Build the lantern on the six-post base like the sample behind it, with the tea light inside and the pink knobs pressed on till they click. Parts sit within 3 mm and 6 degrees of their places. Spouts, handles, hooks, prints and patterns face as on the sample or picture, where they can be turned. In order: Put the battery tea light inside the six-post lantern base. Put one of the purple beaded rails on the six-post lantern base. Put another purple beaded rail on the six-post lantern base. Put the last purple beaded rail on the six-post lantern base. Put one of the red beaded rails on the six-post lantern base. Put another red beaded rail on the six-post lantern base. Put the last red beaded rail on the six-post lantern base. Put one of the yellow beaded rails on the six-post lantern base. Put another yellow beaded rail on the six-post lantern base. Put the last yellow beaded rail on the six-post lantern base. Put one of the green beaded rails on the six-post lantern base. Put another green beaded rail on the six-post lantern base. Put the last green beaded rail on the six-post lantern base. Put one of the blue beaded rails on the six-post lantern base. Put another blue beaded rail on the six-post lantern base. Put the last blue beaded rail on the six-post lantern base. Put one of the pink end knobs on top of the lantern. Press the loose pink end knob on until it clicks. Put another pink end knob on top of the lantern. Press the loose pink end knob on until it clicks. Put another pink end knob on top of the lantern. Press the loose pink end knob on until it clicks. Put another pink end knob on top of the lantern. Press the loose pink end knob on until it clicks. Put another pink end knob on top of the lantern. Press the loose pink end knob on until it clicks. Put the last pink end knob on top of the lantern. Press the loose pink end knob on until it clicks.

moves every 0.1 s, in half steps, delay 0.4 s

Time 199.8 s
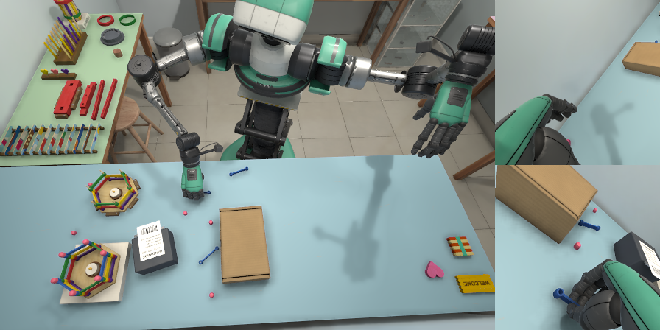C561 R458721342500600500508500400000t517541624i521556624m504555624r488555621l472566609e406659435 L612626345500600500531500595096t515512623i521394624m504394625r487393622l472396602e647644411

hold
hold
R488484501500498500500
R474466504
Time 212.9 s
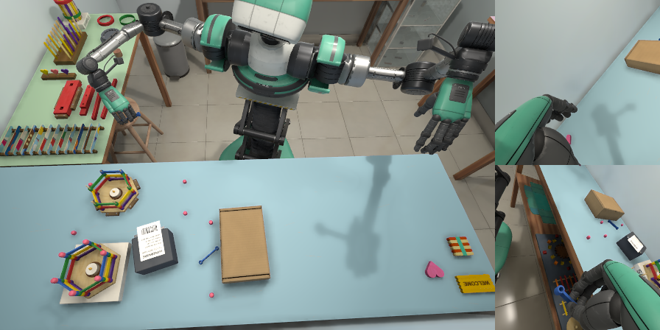C561 R383695410499600503573503431000t518542623i522557623m505554623r488552620l472565609e404648497 L614626349500600500526500597096t515512623i521394624m504394625r487393622l472396602e646643415

B524463578
B523465575
B521468568
B518473557
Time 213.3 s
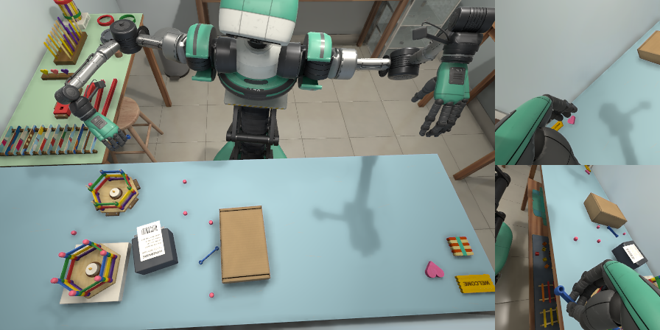C561 R381695379499600504584503446000t518542623i522557623m505554623r488552620l472565609e386648470 L619626362500600500507500600096t515512623i521394624m504394625r487393622l472396602e639644433

B513478544
B508486530
B504493515
hold
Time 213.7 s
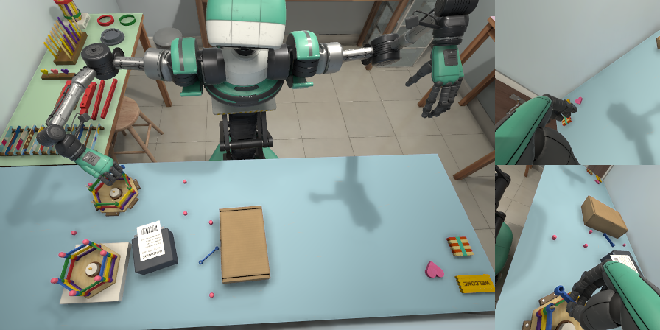C561 R386695345498600503593503464000t518542623i522557623m505554623r488552620l472565609e372648435 L622626377500600500487500599096t515512623i521394624m504394625r487393622l472396602e628644451

hold
hold
hold
hold
